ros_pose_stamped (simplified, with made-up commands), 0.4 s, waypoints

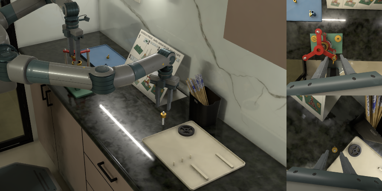R 696 -520 115, 0 1 -100, 50 -87 -1, 47. L 469 -8 222, 0 0 -100, 17 -99 0, 49. Base. Camera -241 -1807 1140, 46 72 -52, 85 -53 1
right_pose: {position: {x: 0.6964, y: -0.5201, z: 0.1149}, orientation: {x: -0.966, y: -0.259, z: 0.000, w: 0.003}}
right_gripper: {position: 0.0470}
left_pose: {position: {x: 0.4693, y: -0.0084, z: 0.2221}, orientation: {x: -0.996, y: -0.085, z: 0.002, w: 0.000}}
left_gripper: {position: 0.0487}
base: {forward: 0.0000, left: 0.0000, turn_left: 0.000}

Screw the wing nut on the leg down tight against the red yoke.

right_pose: {position: {x: 0.6965, y: -0.5199, z: 0.1152}, orientation: {x: -0.966, y: -0.259, z: 0.000, w: 0.003}}
left_pose: {position: {x: 0.4689, y: -0.0082, z: 0.2225}, orientation: {x: -0.805, y: -0.593, z: 0.002, w: 0.001}}
base: {forward: 0.0000, left: 0.0001, turn_left: 0.001}
